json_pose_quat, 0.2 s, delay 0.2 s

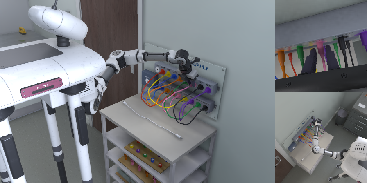R 852 -160 273, 50 0 -86, 0 -100 0, 22. Base. Camera -256 -932 924, 59 66 -47, 75 -66 0
{"arm": {"position": [0.852, -0.160, 0.273], "rotation": [0.002, 0.965, 0.000, 0.261], "gripper": 0.022}, "base": [0.000, 0.000, 0.000]}

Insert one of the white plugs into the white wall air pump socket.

{"arm": {"position": [0.809, -0.130, 0.309], "rotation": [-0.009, 0.964, 0.039, 0.262]}}
